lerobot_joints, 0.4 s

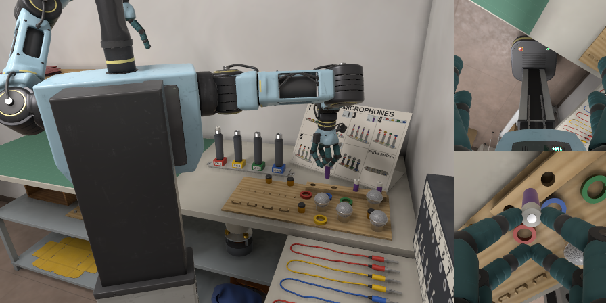R joints 82 105 -106 93 -89 66 -33, 291 -597 908, 0 0 -100, -94 -35 0, 12, tips 18 -13 131, 19 16 131, -19 6 128, -19 -6 128. L joints 144 -1 -128 49 -28 104 -51, 482 38 1338, 0 0 -100, 0 -100 0, 112, tips 19 66 131, 19 -66 131, -19 -66 131, -19 66 131. Torso joints 763. Base. Camera -713 -133 1441, 91 -11 -40, -14 -99 -6
{"right_j1.pos": 81.9, "right_j2.pos": 105.4, "right_j3.pos": -105.5, "right_j4.pos": 93.4, "right_j5.pos": -89.2, "right_j6.pos": 66.5, "right_j7.pos": -33.1, "right_grip.pos": 11, "right_thumb_x.pos": 18.3, "right_thumb_y.pos": -13.0, "right_thumb_z.pos": 130.9, "right_index_x.pos": 18.6, "right_index_y.pos": 15.6, "right_index_z.pos": 131.3, "right_middle_x.pos": -18.6, "right_middle_y.pos": 6.1, "right_middle_z.pos": 127.8, "right_ring_x.pos": -18.6, "right_ring_y.pos": -5.8, "right_ring_z.pos": 127.9, "left_j1.pos": 143.6, "left_j2.pos": -0.8, "left_j3.pos": -128.0, "left_j4.pos": 49.1, "left_j5.pos": -28.3, "left_j6.pos": 104.2, "left_j7.pos": -51.4, "left_grip.pos": 100, "left_thumb_x.pos": 18.6, "left_thumb_y.pos": 66.1, "left_thumb_z.pos": 131.0, "left_index_x.pos": 18.6, "left_index_y.pos": -66.1, "left_index_z.pos": 131.0, "left_middle_x.pos": -18.6, "left_middle_y.pos": -66.1, "left_middle_z.pos": 131.0, "left_ring_x.pos": -18.6, "left_ring_y.pos": 66.1, "left_ring_z.pos": 131.0, "t1.pos": 762.9, "forward.pos": 0.0, "left.pos": 0.0, "turn_left.pos": 0.0}

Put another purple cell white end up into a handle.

{"right_j1.pos": 85.0, "right_j2.pos": 97.5, "right_j3.pos": -99.6, "right_j4.pos": 98.9, "right_j5.pos": -91.5, "right_j6.pos": 75.6, "right_j7.pos": -19.1, "right_grip.pos": 0, "right_thumb_x.pos": 18.3, "right_thumb_y.pos": -2.9, "right_thumb_z.pos": 127.0, "right_index_x.pos": 18.6, "right_index_y.pos": -1.6, "right_index_z.pos": 124.0, "right_middle_x.pos": -18.6, "right_middle_y.pos": -1.3, "right_middle_z.pos": 124.3, "right_ring_x.pos": -18.6, "right_ring_y.pos": 1.7, "right_ring_z.pos": 124.3, "left_j1.pos": 143.7, "left_j2.pos": -0.7, "left_j3.pos": -128.0, "left_j4.pos": 49.2, "left_j5.pos": -28.3, "left_j6.pos": 104.1, "left_j7.pos": -51.4, "left_grip.pos": 100, "left_thumb_x.pos": 18.6, "left_thumb_y.pos": 66.1, "left_thumb_z.pos": 131.0, "left_index_x.pos": 18.6, "left_index_y.pos": -66.1, "left_index_z.pos": 131.0, "left_middle_x.pos": -18.6, "left_middle_y.pos": -66.1, "left_middle_z.pos": 131.0, "left_ring_x.pos": -18.6, "left_ring_y.pos": 66.1, "left_ring_z.pos": 131.0, "t1.pos": 763.1, "forward.pos": 0.0, "left.pos": 0.0, "turn_left.pos": 0.0}
